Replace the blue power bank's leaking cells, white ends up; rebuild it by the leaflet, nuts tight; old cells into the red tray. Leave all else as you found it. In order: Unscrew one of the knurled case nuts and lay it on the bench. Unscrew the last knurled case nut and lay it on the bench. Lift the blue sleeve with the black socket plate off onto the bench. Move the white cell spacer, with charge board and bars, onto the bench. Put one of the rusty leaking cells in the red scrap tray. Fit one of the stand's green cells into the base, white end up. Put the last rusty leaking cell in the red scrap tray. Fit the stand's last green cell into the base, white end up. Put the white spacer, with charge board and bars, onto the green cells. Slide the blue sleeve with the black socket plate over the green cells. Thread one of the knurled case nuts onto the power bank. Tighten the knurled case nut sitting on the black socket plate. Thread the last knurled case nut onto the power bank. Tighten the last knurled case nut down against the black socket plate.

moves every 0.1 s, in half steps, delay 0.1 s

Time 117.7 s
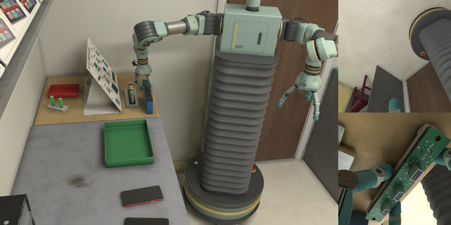C533 R468727663505600502598495519068t500487646i549529647m452528646e475626607 L634668523500600500401500515142t500582647i571459647m429459647e693620561

Rt500493500i509506499m490506499
Rt500495501i502501500m497501501
Rt500497502i499499501m501499502
hold
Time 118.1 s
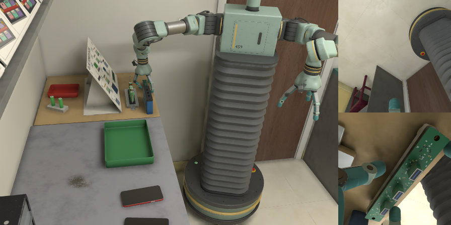C533 R468727663505600502598495519090t500479645i559535646m440535646e475626607 L634668523500600500401500515142t500582647i571459647m429459647e693620561

hold
Ri499499500m501499500
Ri499499500
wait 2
R501476502t500491500i493496500m507496500
R501450502i490494500m510494500
R503424501i490494500m511494500
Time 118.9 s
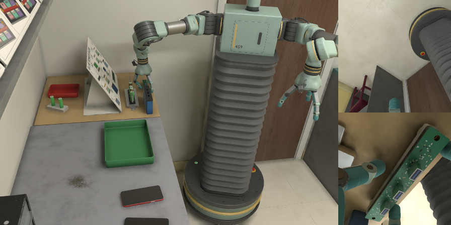C533 R468727663505600502598495519085t500477646i556532647m444532647e475626607 L634668523500600500401500515142t500582647i571459647m429459647e693620561

R502408499i490494500m510494500e522426486
R498394494i490494500m510494500
R490386485499500503500i490494500m510494500
R471400462498500504500i490494500m510494500
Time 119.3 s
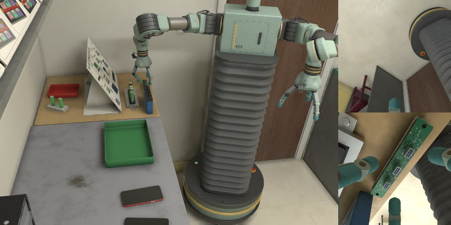C533 R468713662505600502598495519071t500470646i543525647m457525647e478615605 L634668523500600500401500515142t500582647i571459647m429459647e693619561

R454422439498500504500i490494500m510494500
R440446420499500506500i489494500m510494500
R434466414499500506500t500503499i497498499m503498499
R445496428t500510497i489494496m510494496
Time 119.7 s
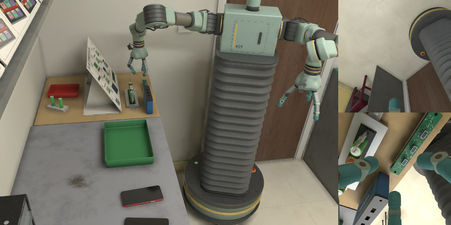C533 R461699654502600501598498519053t500470646i531518647m469518647e486605599 L634668523500600500401500515142t500582647i571459647m429459647e693619561

R463518450498500504500t500501500i498499500m502499500
R481522474t500506498i488493497m511494497
Rt500494502i501500502m499501502
hold
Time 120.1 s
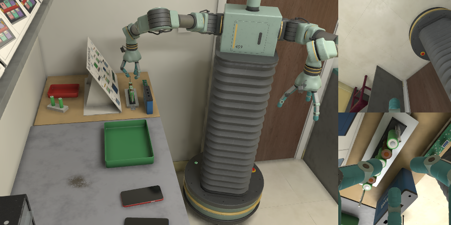C533 R454700643500600501598500519040t500475645i525514645m475514645e490608595 L634668523500600500401500515142t500582647i571459647m429459647e693619561

hold
Rm498501501
Ri501501500
Rt500496500i494497501m506497501
Rm506497501
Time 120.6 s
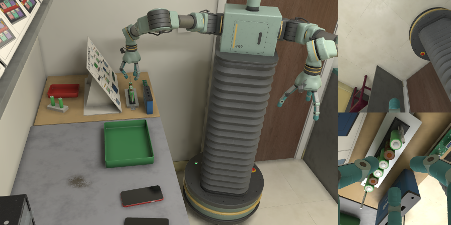C533 R453701643500600500598500519044t500470647i526515647m474515647e490608594 L634668523500600500401500515142t500582647i571459647m429459647e693619561

Ri494497501m506497501
Ri493496500m506496500
Ri493496500m507496500
Ri492495499m508495499
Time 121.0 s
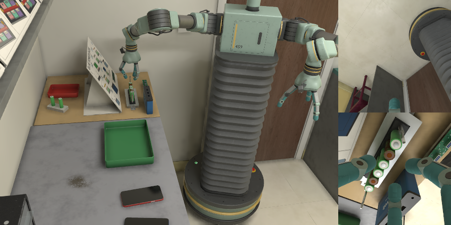C533 R453701643500600500598500519037t500466647i519511648m480512648e490608594 L634668523500600500401500515142t500582647i571459647m429459647e693619561

Ri495497499
hold
hold
hold
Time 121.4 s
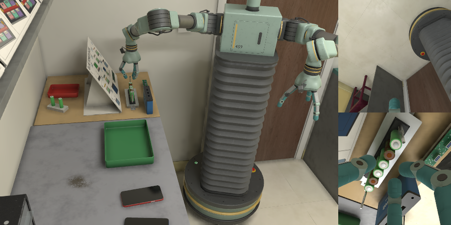C533 R453701643500600500598500519026t500467647i512507647m488507647e490608594 L634668523500600500401500515142t500582647i571459647m429459647e693619561

R501520502
R501542502
R501558502
R501560502
R502554503
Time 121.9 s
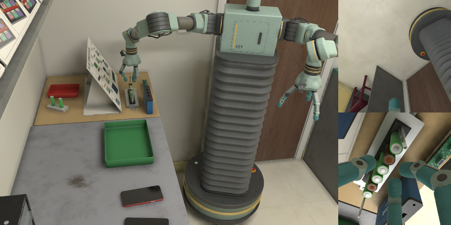C533 R453706643500600500598500519025t500466647i512507647m488507647e488612594 L634668523500600500401500515142t500582647i571459647m429459647e693619561

R502546503
R504528502
hold
R503502501
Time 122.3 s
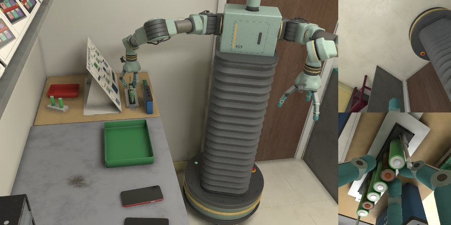C533 R453715643500600500598500519025t500466647i512507647m488507647e487619594 L634668523500600500401500515142t500582647i571459647m429459647e693619561

hold
hold
Rt500505501i495497499m504497499
Rt500503502
Rt500503502m504497499
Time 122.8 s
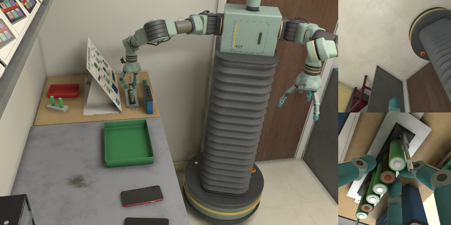C533 R453715643500600500598500519024t500467647i512507647m489507647e487620594 L634668523500600500401500515142t500582647i571459647m429459647e693619561

Rt500505501i495497498m505497499
Rt500507499m505498498
Rt500508499
Rt500509498
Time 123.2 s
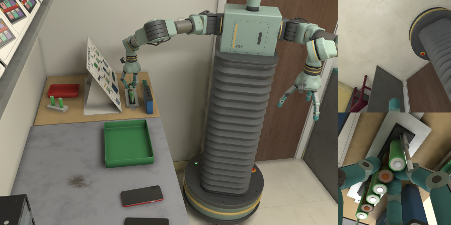C533 R453715643500600500598500519013t500473649i507504646m493503646e487620594 L634668523500600500401500515142t500582647i571459647m429459647e693619561

Rt500509498
Rt500510497i495496497m504497498
Rt500511496i494495496m506495496
Rt500512495i495494496m505494496
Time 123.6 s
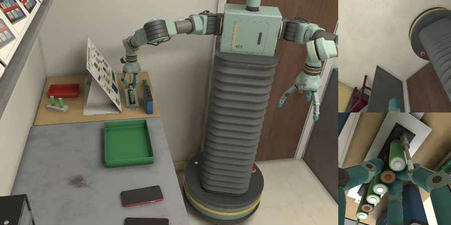C533 R453715643500600500598500519011t500477648i507505646m493505646e487620594 L634668523500600500401500515142t500582647i571459647m429459647e693619561

Rt500512495i495493496m505493496
Rt500512495m504492496
Rt500513495i496494497
R504492502
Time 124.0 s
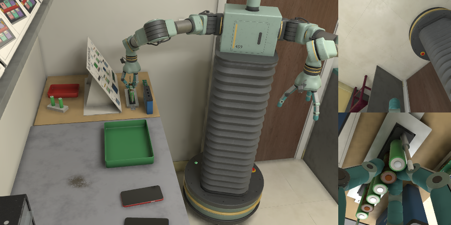C533 R453715643500600500598500519011t500477648i507505646m493505646e487620594 L634668523500600500401500515142t500582647i571459647m429459647e693619561

R504484502
R504466502
R502444503
R501424502
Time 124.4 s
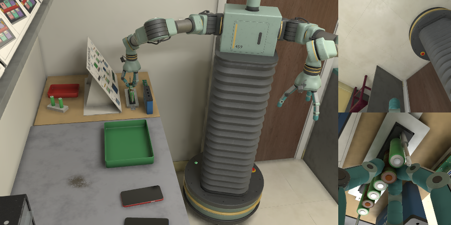C533 R453713643500600500598500519011t500478648i507505646m493505646e487618594 L634668523500600500401500515142t500582647i571459647m429459647e693619561

R501408502e522428501
R504400491
R503398472501500502500
R505404445503500505500
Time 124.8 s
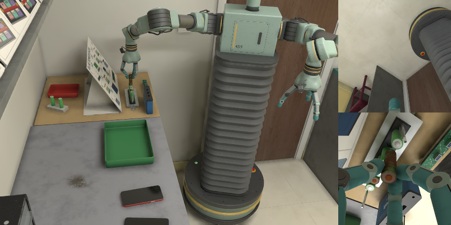C533 R453698642499600500598501519011t500478648i507505646m493505646e490607594 L634668523500600500401500515142t500582647i571459647m429459647e693619561

R505412419506502510500
R506426409507502512500
R506442416506500510500
R504462438504500507500
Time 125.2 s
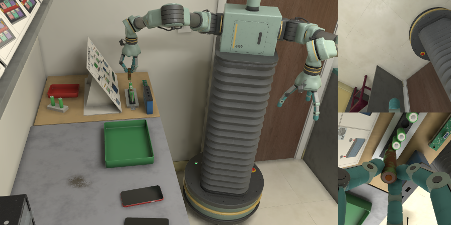C533 R453685630494600503598505518011t500478648i507505646m493505646e504600587 L634668523500600500401500515142t500582647i571459647m429459647e693619561

R503478467
R501490490
R500496500498500501500
hold
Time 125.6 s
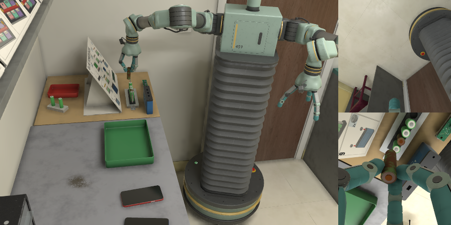C533 R454681624492600505598507518011t500478648i507505646m493505646e512600583 L634668523500600500401500515142t500582647i571459647m429459647e693619561

hold
B500499501
B503493507
B509481517
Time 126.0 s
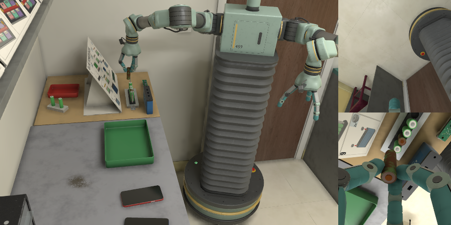C533 R453681623492600504598507519011t500478648i507505646m493505646e512600582 L634668523500600500401500514142t500582647i571459647m429459647e693619561

B516467528
B522456537
B525449543
B527446545
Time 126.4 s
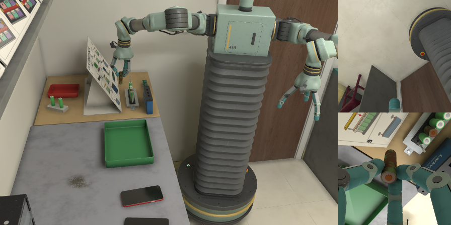C533 R443681605491600503596508527011t500478648i507505646m493505646e505600572 L632668521500600500400500506142t500582647i571459647m429459647e686619563

B526447545
R509490506 B524453541
B519462533
B512475522
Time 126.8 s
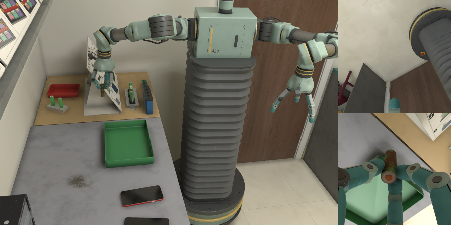C533 R427682577492600503592507539011t500478648i507505646m493505646e495600552 L624668517501600500400501493142t500582647i571459647m429459647e676619567

B505488510
hold
hold
hold
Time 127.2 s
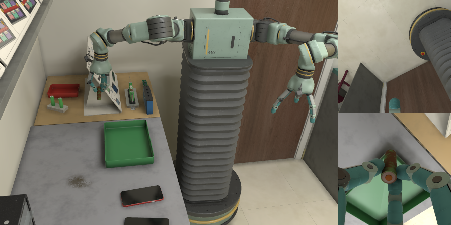C533 R426681571491600502591507541011t500478648i507505646m493505646e492599545 L625668517500600500400500490142t500582647i571459647m429459647e674620569

hold
hold
hold
hold
